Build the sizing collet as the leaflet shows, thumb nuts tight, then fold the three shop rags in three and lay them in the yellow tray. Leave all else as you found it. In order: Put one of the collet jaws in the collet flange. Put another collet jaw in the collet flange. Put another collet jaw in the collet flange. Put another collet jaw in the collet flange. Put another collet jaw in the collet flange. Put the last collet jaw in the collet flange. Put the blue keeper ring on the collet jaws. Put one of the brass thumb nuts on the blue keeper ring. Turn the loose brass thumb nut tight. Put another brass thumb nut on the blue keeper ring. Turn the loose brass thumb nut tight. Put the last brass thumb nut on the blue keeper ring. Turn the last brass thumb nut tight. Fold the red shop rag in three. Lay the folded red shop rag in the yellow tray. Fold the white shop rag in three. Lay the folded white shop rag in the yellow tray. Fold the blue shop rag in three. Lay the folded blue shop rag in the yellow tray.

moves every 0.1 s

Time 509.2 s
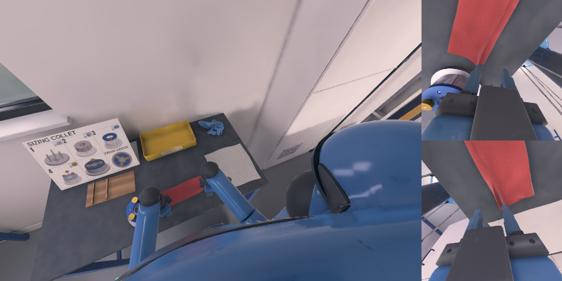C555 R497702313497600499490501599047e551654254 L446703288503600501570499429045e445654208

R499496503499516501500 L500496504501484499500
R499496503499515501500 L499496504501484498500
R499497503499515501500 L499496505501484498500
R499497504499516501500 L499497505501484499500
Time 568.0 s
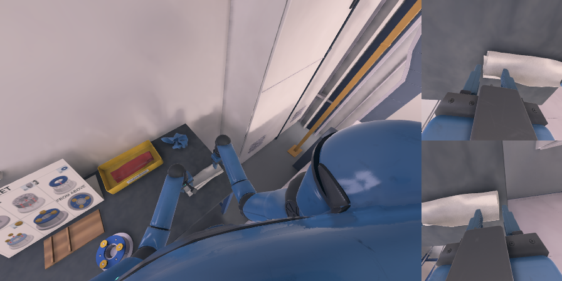C555 R511714354494600495579508560046e539652280 L466713320506600505579492561046e448653238

R500501500 L500502500
R499503500 L500503500
R499505500 L500505500
R500508500 L500508500
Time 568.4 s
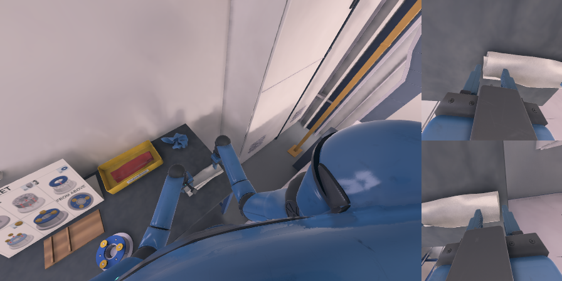C555 R511715354494600495579508560046e539652280 L466715319506600505579492561046e448653238

R500509499 L500509500
R500508499501501500500 L500509500500501500500
R499509500 L500508500
R499508500 L500508500
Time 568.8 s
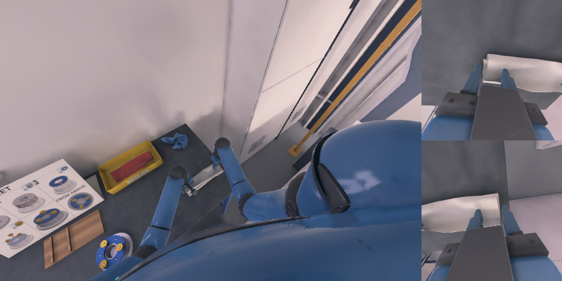C555 R511719354494600496580507560046e539652280 L466719320506600505579492560046e448652239

R500505500 L500506500
R500504499 L500504500
hold
hold
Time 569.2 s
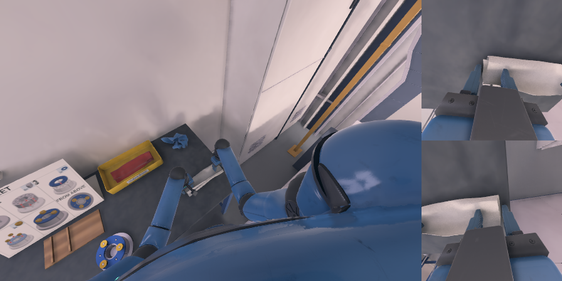C555 R511721354494600496580507560046e539652280 L466721320506600505579492560046e448652239

hold
hold
hold
R500501500 L500501500
R500502500 L500502500
